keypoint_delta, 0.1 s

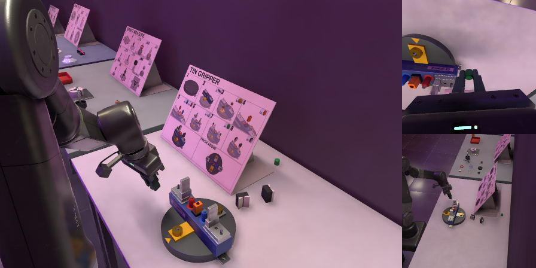R -129 518 610, 19 96 23, -76 0 65, 17. Base. Camera 613, 0 51 86, 100 0 0

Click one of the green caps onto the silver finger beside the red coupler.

R531472503496499502525499484 B500500500
